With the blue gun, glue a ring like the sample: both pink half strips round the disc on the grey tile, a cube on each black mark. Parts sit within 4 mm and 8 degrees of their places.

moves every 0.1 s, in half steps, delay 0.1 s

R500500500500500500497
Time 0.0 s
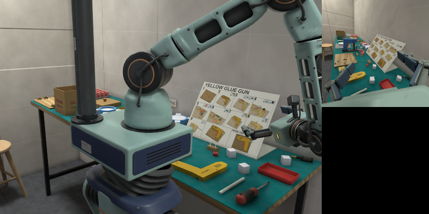C515 R586568467483513598589459521138e565478405

R495504513498498501500
R484510533494496501494
R473516558489494500500
R466522576485494500495
R462526589483492501500
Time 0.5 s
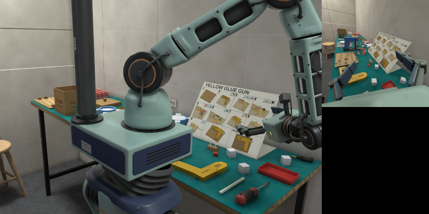C515 R580572479479520596588461527126e565475412

R459528592480490500495
R459528592480490500500
R458526593481492502495
R459526590481492502500
R459528592480492500494
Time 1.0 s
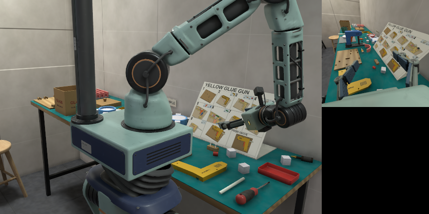C515 R569579505470536588585469542116e564471430

R460528589482492499500
R459526590483490501495
R459526590481492502500
R459526592480492500495
R461524591482492499500
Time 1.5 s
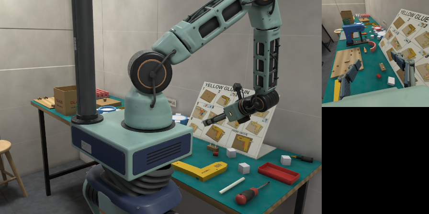C515 R557587530462550578581478554101e562471449

R460526589482492499495
R459528590482492499500
R457526591483492501495
R459526590483492501500
R460526589482492499495
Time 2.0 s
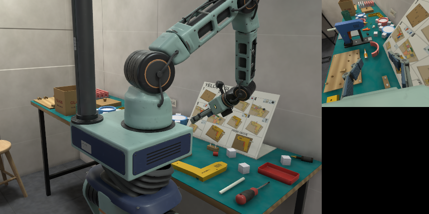C515 R545594555455562564576489564091e556475470

R460526589482492499500
R461526587483492501500
R467520574485494500500
R475516557488496499500
R485508535493498499500
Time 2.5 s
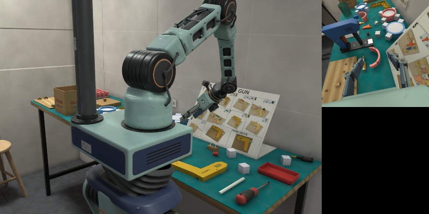C515 R536601577450570551571500570086e545484490

R495504513498500501497
R500500500
R501498497502500499500
hold
R500500500
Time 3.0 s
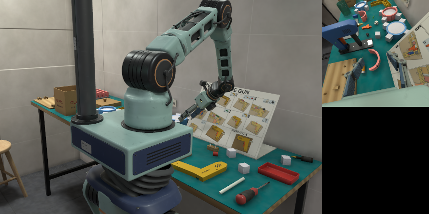C515 R535601578450571550571500571083e544485492

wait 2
R499516507500500500480
R495534513500500500460
R490548522500500500460
R487554525500500500460
R484548524500500500468
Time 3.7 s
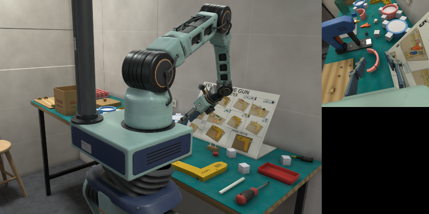C515 R533609582450571550571500571055e545494496

R483538521
R481528517
R484524514
R493512510
hold
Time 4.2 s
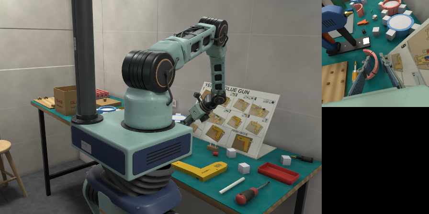C515 R529618587450571550570500571030e544501500

hold
R500500500500500500478
hold
hold
hold
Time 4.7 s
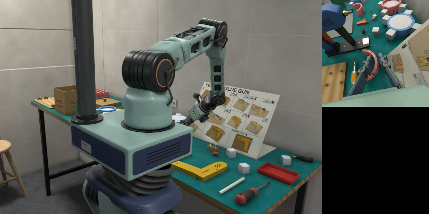C515 R529618587450571550571500571013e544501500

hold
hold
R500500500500500500497
hold
hold
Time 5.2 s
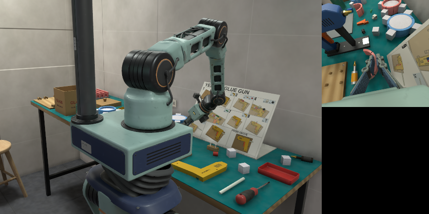C515 R529618587450571550571500571008e544501500

hold
hold
R503478497
R509456492500502500500
R526444480500510500500
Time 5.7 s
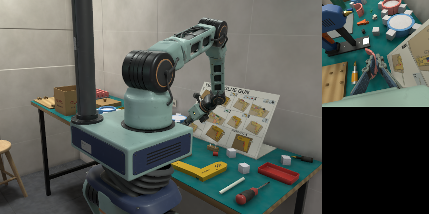C515 R529615587450571550571500571007e544496498

R547442467500518500500
R561446456500526500500
R565450450500530500500
R569452448500530500500e511442445
R571450447500530500500e505444446
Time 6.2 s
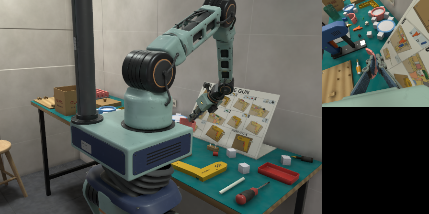C515 R544600575462571560585500553006e548479484

R570452450501530502500e503448446
R570452450501530502500
R570452450500530500500
R571452447500530500500
R569452448500530500500
